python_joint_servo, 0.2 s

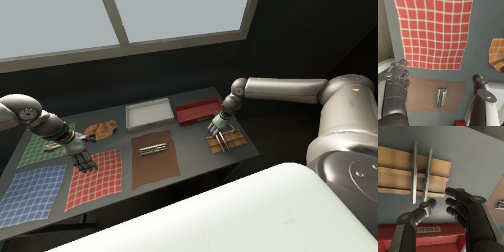R joints 82 62 -102 108 -65 -2 29, 461 -295 918, 0 18 -98, -26 95 18, 18, tips 0 -19 145, 23 17 146, 0 17 146, -23 18 147. L joints 110 54 -126 106 -67 5 -41, 498 339 987, 1 0 -100, 100 0 1, 126, tips 0 76 145, 23 -74 147, 0 -74 147, -23 -74 147. Torso joints 829. Base. Head -18 54. Camera 125 -23 1546, 56 -18 -81, -31 -95 0
right.servo_j([1.429, 1.089, -1.777, 1.883, -1.143, -0.031, 0.504])
right.gripper.move(0.018)
right.move_thumb(0.000, -0.019, 0.145)
right.move_index(0.023, 0.017, 0.146)
right.move_middle(0.000, 0.017, 0.146)
right.move_ring(-0.023, 0.018, 0.147)
left.servo_j([1.915, 0.950, -2.205, 1.852, -1.177, 0.087, -0.711])
left.gripper.move(0.126)
left.move_thumb(0.000, 0.076, 0.145)
left.move_index(0.023, -0.074, 0.147)
left.move_middle(0.000, -0.074, 0.147)
left.move_ring(-0.023, -0.074, 0.147)
torso.move(0.829)
base.move(0.000, 0.000, 0.000)
head.move(-0.315, 0.941)

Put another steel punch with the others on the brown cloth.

right.servo_j([1.413, 1.173, -1.792, 1.851, -1.113, -0.002, 0.524])
right.move_index(0.023, 0.018, 0.146)
right.move_middle(0.000, 0.016, 0.146)
left.servo_j([1.917, 0.949, -2.204, 1.851, -1.179, 0.089, -0.711])
torso.move(0.828)
